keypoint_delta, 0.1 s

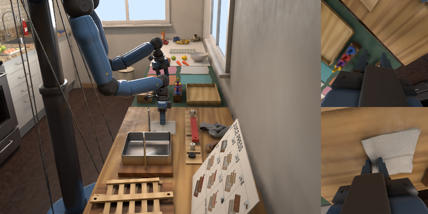R -5 693 1407, -1 100 -10, -3 -10 -99, 23. L 7 537 1662, 18 98 -1, -87 15 -48, 39. Base. Camera 709, -1 40 92, 100 3 0

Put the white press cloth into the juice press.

R500500496499500493500501509 L500500500 B500500500
